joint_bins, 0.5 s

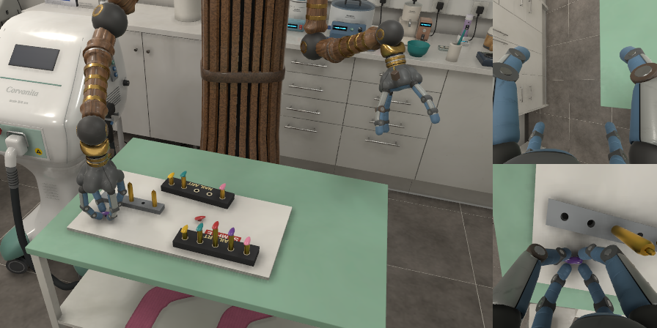R joints 52 47 -85 49 53 -66 -34, 690 -490 820, 0 1 -100, 80 60 1, 26, tips 0 -23 179, 22 0 179, 0 22 179, -22 0 179. L joints 18 -1 2 120 1 -84 87, 624 439 1079, 54 19 -82, 31 -95 -2, 195, tips 0 110 179, 110 0 179, 0 -110 179, -110 0 179. Torso joints 618. Base. Camera 1797 -212 1721, -83 11 -55, 10 99 4

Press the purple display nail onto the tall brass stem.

127 128 129 127 128 128 128 18 128 132 128 123 128 128 128 123 128 133 128 129 128 128 128 128 128 128 128 255 128 128 128 128 128 128 128 128 128 128 128 128 128 128 128 128
